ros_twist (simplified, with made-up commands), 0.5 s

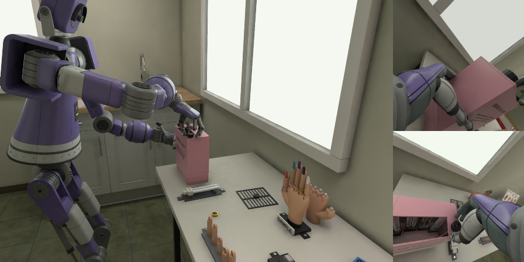R 489 -52 235, 0 0 -100, 92 -40 0, 38, tips 15 21 124, 24 73 126, 6 73 125, -10 40 66. L 493 111 113, 15 -99 -8, -99 -15 0, 96, tips 14 15 122, 21 -107 124, 4 -99 126, -13 -100 122. Base. Camera 336 -1073 607, 16 93 -33, 99 -17 0

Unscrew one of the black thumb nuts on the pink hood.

right_twist: {linear: {x: -0.001, y: -0.001, z: 0.000}, angular: {x: 0.00, y: 0.00, z: 0.06}}
right_gripper: {position: 0.018}
right_thumb: {thumb_x: 0.000, thumb_y: 0.013, thumb_z: 0.000}
right_index: {index_x: 0.000, index_y: -0.019, index_z: 0.000}
right_middle: {middle_x: 0.000, middle_y: -0.016, middle_z: 0.000}
right_ring: {ring_x: 0.000, ring_y: 0.000, ring_z: 0.000}
left_twist: {linear: {x: 0.001, y: 0.004, z: 0.000}, angular: {x: 0.00, y: 0.00, z: 0.00}}
left_gripper: {position: 0.086}
left_thumb: {thumb_x: 0.002, thumb_y: 0.000, thumb_z: -0.001}
left_index: {index_x: -0.002, index_y: -0.003, index_z: -0.002}
left_middle: {middle_x: 0.000, middle_y: 0.000, middle_z: 0.000}
left_ring: {ring_x: 0.000, ring_y: 0.000, ring_z: 0.000}
cmd_vel: {linear: {x: 0.000, y: 0.000}, angular: {z: 0.000}}
